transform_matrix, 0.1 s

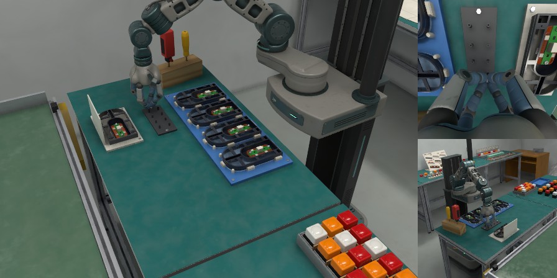R 542 -268 851, 0 0 -100, 69 -73 0, 7, tips 0 -13 157, 13 0 157, 0 13 157, -13 0 157. Base. Camera 936 941 1675, -37 -69 -62, -88 47 -1
matrix: 0.728 0.685 0.001 0.542 0.685 -0.728 0.003 -0.268 0.003 -0.001 -1.000 0.851; gripper: 0.007; thumb: 0.000 -0.013 0.157; index: 0.013 0.000 0.157; middle: 0.000 0.013 0.157; ring: -0.013 0.000 0.157
base: 0.000 0.000 0.000

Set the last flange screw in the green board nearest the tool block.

matrix: 0.728 0.686 0.001 0.528 0.686 -0.728 0.004 -0.266 0.003 -0.002 -1.000 0.866; gripper: 0.004; thumb: 0.000 -0.012 0.157; index: 0.011 0.000 0.156; middle: 0.000 0.011 0.157; ring: -0.011 0.000 0.157
